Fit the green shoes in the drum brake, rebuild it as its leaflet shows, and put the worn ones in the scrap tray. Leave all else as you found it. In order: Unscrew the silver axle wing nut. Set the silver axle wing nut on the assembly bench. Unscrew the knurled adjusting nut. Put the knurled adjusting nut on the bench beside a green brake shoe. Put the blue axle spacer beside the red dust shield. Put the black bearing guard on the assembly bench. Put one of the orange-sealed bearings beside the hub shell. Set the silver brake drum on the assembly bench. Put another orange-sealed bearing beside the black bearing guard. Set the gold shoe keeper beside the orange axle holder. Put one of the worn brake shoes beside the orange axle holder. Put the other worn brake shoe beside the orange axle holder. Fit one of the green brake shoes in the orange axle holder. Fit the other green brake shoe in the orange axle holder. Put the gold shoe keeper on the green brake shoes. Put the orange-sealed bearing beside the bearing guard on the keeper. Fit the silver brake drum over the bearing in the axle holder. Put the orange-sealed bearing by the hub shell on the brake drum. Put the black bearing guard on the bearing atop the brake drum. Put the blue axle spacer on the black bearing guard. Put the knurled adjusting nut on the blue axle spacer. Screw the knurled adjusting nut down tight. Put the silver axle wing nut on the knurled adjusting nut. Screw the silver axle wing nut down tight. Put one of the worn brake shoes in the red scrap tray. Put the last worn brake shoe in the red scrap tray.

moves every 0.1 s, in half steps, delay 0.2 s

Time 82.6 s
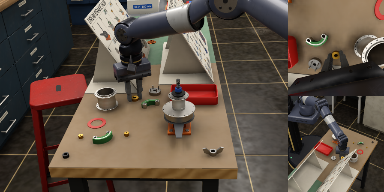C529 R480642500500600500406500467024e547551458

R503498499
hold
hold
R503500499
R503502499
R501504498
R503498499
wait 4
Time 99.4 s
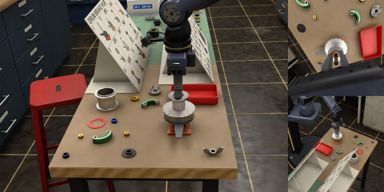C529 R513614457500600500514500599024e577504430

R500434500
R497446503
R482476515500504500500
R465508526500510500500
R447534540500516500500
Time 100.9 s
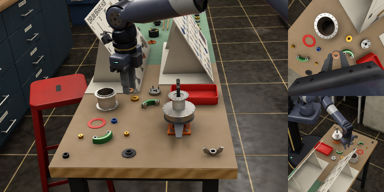C529 R475630485501600500549500587024e546543449

R500536500
R501518498
R501510498
R503504499
hold
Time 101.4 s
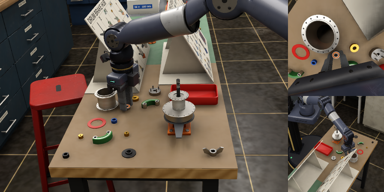C529 R474642486500600500550500587024e544548450

hold
R503502499500500500510
R503500499500500500511
hold
R503494499
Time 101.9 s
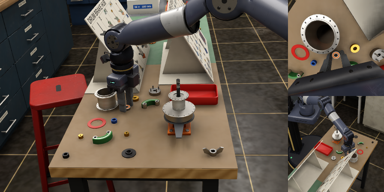C529 R474642486500600500550500587035e544548450

R503482499
R503466499500500500534
R511440493
R521418484500498500500
R546412468500488500500
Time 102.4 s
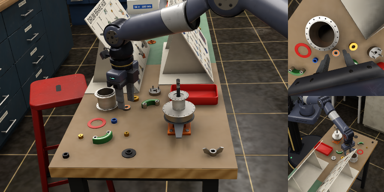C529 R475635485500600500550500587053e546544449

R569418451500478500500
R581428440500476500500
R587434436500474500500
R590438435501474498500
R590440435499474497500
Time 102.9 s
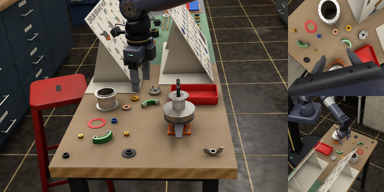C529 R492614472499600500533500594069e562517439

R580448444498478499500
R566458454500482500500
R546484466501486498500
R526512480499492497500
R512544491
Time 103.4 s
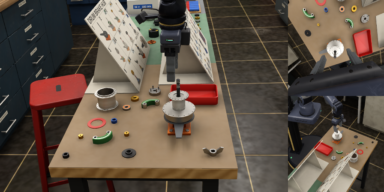C529 R512602458499600501515499599069e581501429

R503564497
R500566500
R500554500
R502534501
R502516501500500500460
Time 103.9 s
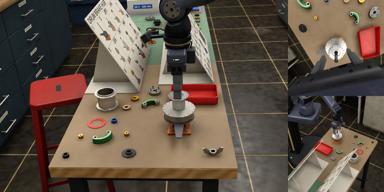C529 R513617457500600500513500599069e575505431

R502506501500500500460
R500500500500500500460
R500498500500500500460
R500498500500500500490
R502498501500500500490
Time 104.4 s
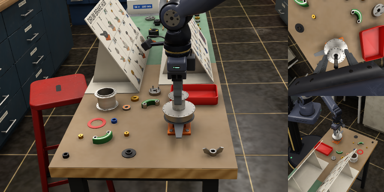C529 R513619457500600500513500599055e574506431

R502498501499500502490
hold
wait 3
R501486498
R503470499
R502448501
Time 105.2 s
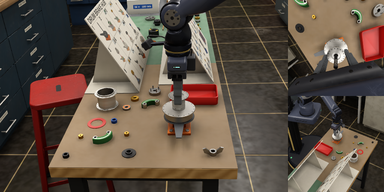C529 R513619457500600500513500599055e574506431

R502430501
R503424499
R503424499
R500424500
R500428500
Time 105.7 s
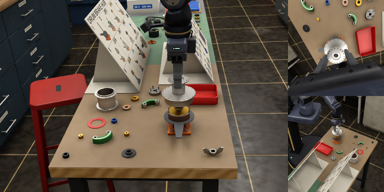C529 R513603457499600500513500599055e583500428

R496434501
R486444503
R461466513
R432492522
R410518531
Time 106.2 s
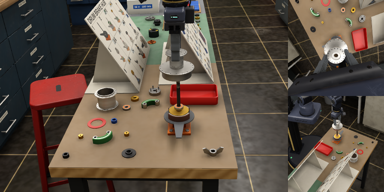C529 R510585458500600500513500599055e584500427

R404538531502500501500
R418566527
R439590520
R464608512
R483612505
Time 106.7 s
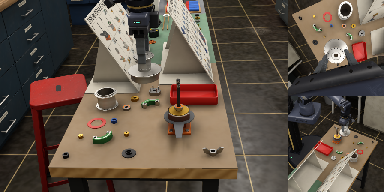C529 R487597465500600500513500599055e562516435

R496604501
R503588499
R503562499
R503538499
R503520499
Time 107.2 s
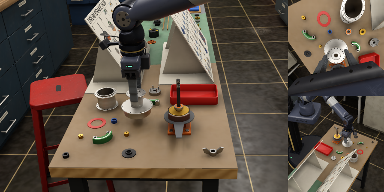C529 R484625466500600500513500599055e553525439

R502510501
hold
R504502499
hold
hold
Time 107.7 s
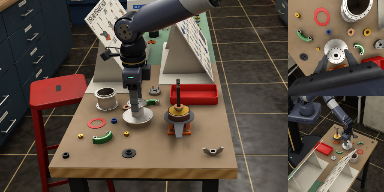C529 R484629466499600500513500599055e552526439

R504502499501500498510
R504500499501500498513
hold
hold
hold
R500496500
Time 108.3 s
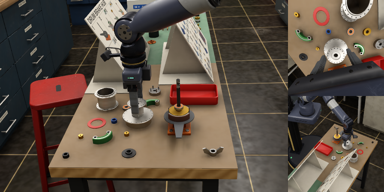C529 R484629466500600500513500599068e552527439

R500486500
R504472499500500500470
R512458496499500497500
R527454491499500491500
R555466484497500478500
R582480474495500466500
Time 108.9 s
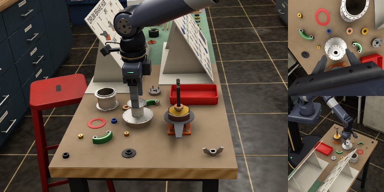C529 R485622466502600500513500599054e555523438

R599486468495500460500
R604486466494500457500
R584494473496500464500
R559506483497500473500
R531518492
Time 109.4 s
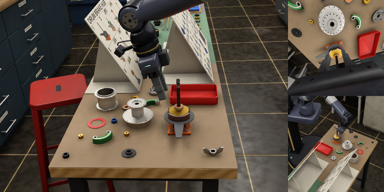C529 R508617458534594496513500599038e558519435

R512524496
R504516499499500497500
hold
R500500500
hold
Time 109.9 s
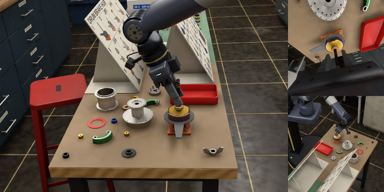C529 R514621457542590495513500599038e556521435

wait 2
R503510499
R503522499
R503520499
R502514501
R502506501
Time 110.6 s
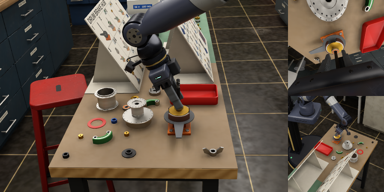C529 R514624457542590495513500599038e555522436

hold
R502498501499500502462
hold
hold
hold
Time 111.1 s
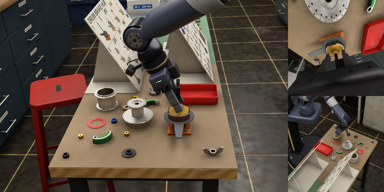C529 R514626457542591494513500599029e555522436

hold
hold
R501484498
R501468498
R503446499
R503430499
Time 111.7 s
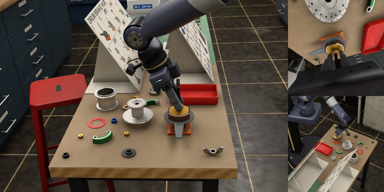C529 R514623457542591494513500599025e556521435

R503422499
R503424499
R499432497
R494444494501496498500
R476474485501476498500
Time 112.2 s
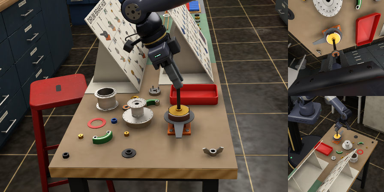C529 R514604457541591494513500599025e563514433

R457506478500456500500
R431530468502436501500
R411540459502420501500
R398546452502410501500
R394548451500408500500
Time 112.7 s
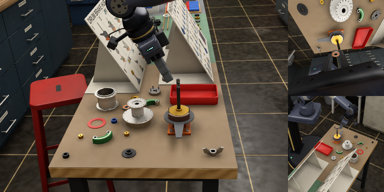C529 R501604451541591511474500597025e553521425

R394548451500408500500
R393550450501408503500
R402558454501412503500
R413572458501418503500
R444586473499450502500
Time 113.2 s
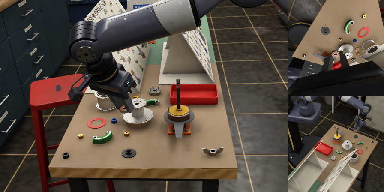C529 R475616438522590537414501550025e543533415

R472592488
R491574497
R498546499
R502526501
R502514501
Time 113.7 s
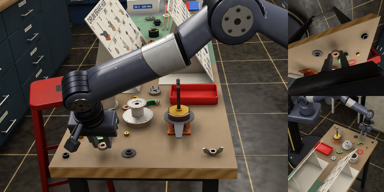C529 R462638432506591542401500513025e535547410

R502504501
R502504501
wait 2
R502502501500500500510
R502500501500500500511
hold
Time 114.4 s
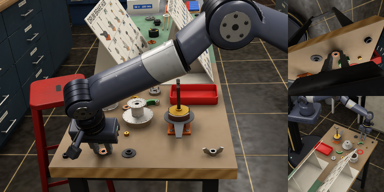C529 R462641432506591542401500513025e534549410

hold
hold
R501496503
R501484503
R504468501500500500494
R511444506
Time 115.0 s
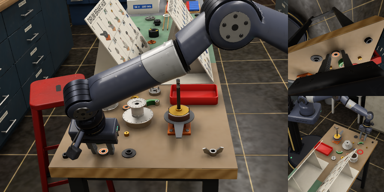C529 R461641432506591542401500513036e535549410

R519426513500506500500
R539430527499538502500
R560452541500572500500
R573468552498590499500
R580478555498596499500
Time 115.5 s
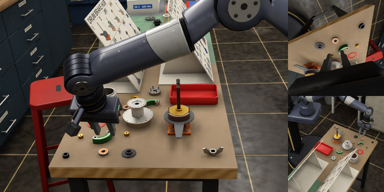C529 R466627435510591541403499525030e539540412

R585480559498598499500
R584482556498596499500
R585482554500598500500
R583484547500592500500
R590486535498570499500
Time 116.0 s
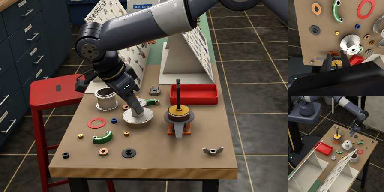C529 R487620449538591518458500591030e543534426

R595492520498544499500
R583502505501520498500
R561512497
R536522496500500500500
R511526498
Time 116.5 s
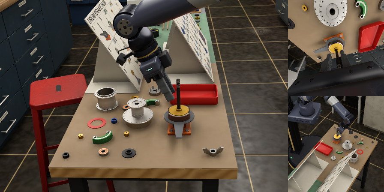C529 R512618457542591495513499599030e557520435

R503518499
hold
hold
R500498500
R500500500
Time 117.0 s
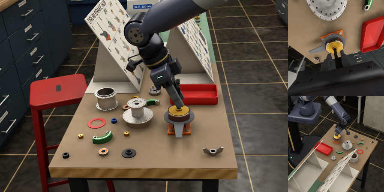C529 R515623457542591495513500599030e556521435

R500510500
R502520501
R502520501
R502514501
hold
hold
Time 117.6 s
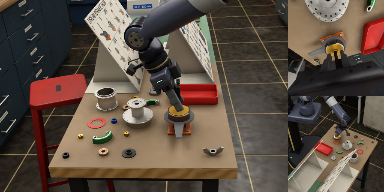C529 R515626457542591495513500599030e555523436

R501500498500500500470
hold
R502498501
hold
hold
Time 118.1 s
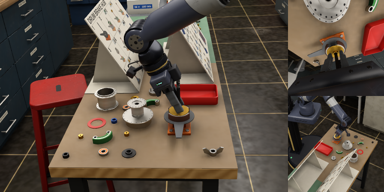C529 R514627457542591495513500599018e555523436

hold
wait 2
R501484498
R503468499
R503448499
R502432501
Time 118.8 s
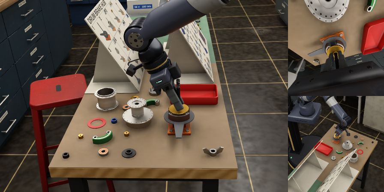C529 R514624457542591495513500599017e556521435

R503424499
R503422499
R503424499
R499430496
R484450486500490500500
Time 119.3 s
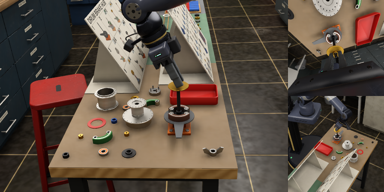C529 R514606457541591495513500599017e561515433

R461474473500476500500
R437502456501460498500
R424528447501450498500
R427560450500460500500
R444588461499476502500
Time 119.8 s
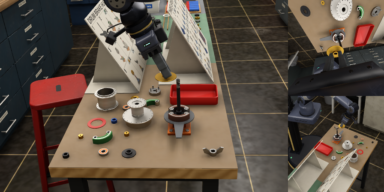C529 R503599449542590504490500599017e559516428

R468608478
R486618491
R496614499
R500600500
R502570501
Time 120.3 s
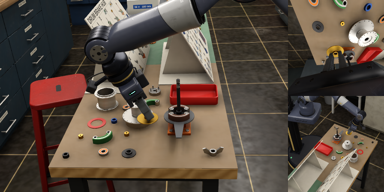C529 R493629441541590511475500597017e543534424

R502546501
R501524503
R502512501
R502504501
hold
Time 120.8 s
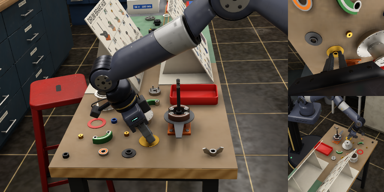C529 R493641442541591511475500597017e539540424

hold
R502502501500500500510
R502500501500500500511
hold
R503498499
hold
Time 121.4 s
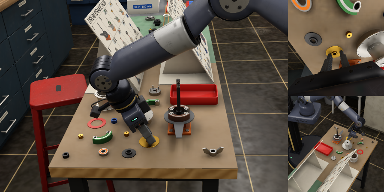C529 R493641442541591511475500597028e539540425

R502496501
R502486501
R504472501500500500540
R508448507500500500540
R512432513500504500540
R520442522499534504500
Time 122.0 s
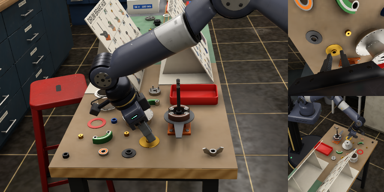C529 R493636442541591511475500597036e541537425

R527460531500566506500
R534474542500582506500
R536482547499588508500
R538488554501590509500
R538490554504590508500
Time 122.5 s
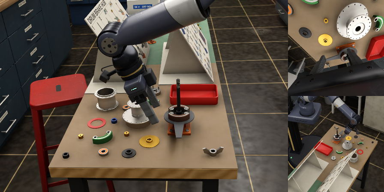C529 R498625449538592494516500599072e548529432

R536490553506588506500
R536488558506590506500
R535488555507588505500
R533490550508586503500
R524492534506576502500
